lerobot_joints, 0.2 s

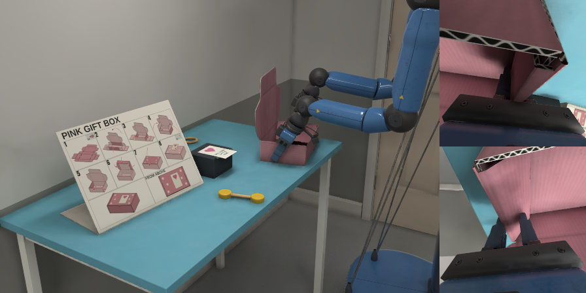R joints -17 0 102 -8 -78 16, 511 -117 68, 43 -2 -90, -1 100 -3, 29. L joints -17 -1 94 -9 -67 18, 517 118 23, 47 1 -88, 0 100 1, 13. Torso joints 718. Base. Camera 96 1749 697, 34 -87 -35, -93 -36 -2
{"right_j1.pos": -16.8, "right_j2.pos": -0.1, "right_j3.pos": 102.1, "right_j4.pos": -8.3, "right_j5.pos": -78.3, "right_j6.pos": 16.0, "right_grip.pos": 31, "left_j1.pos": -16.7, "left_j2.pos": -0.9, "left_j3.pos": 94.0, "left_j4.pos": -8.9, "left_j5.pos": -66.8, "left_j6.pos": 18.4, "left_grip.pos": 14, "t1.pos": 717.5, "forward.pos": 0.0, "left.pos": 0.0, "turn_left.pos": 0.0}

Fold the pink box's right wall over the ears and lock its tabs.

{"right_j1.pos": -16.2, "right_j2.pos": -0.4, "right_j3.pos": 98.3, "right_j4.pos": -7.3, "right_j5.pos": -72.9, "right_j6.pos": 16.4, "right_grip.pos": 36, "left_j1.pos": -17.0, "left_j2.pos": -1.3, "left_j3.pos": 92.0, "left_j4.pos": -8.8, "left_j5.pos": -62.9, "left_j6.pos": 19.5, "left_grip.pos": 4, "t1.pos": 715.5, "forward.pos": 0.0, "left.pos": -0.1, "turn_left.pos": 0.0}
